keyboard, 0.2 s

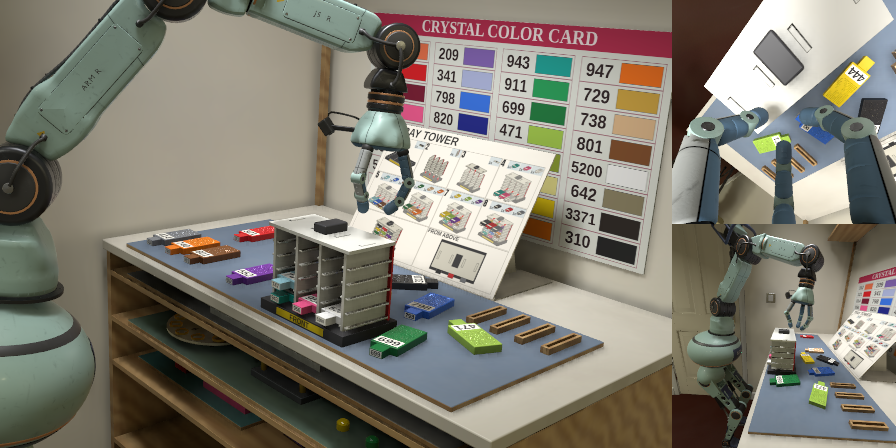R 75 318 1314, -7 99 -13, 54 15 83, 37, tips 0 -27 146, 23 13 146, -23 13 146. Base. Camera 527, 1 26 97, 100 -5 0

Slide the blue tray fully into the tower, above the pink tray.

> d36 f24 w12 k3 q4 j4
